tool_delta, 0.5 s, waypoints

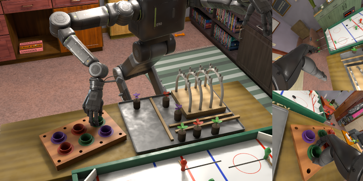R -194 931 1094, 0 100 0, -25 0 -97, 43, tips 15 17 124, 24 75 125, 6 75 125, -10 42 56, -22 42 51. L 473 553 1205, 0 100 1, -50 0 87, 96, tips 15 12 123, 21 -106 124, 4 -106 125, -13 -107 122, -28 -104 102. Base. Camera 979, -1 58 82, 100 2 0

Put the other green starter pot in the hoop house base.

R500500499500500499502t500499500i500502500m500502500r499500500l500500500 L499500500500500500500 B500500500
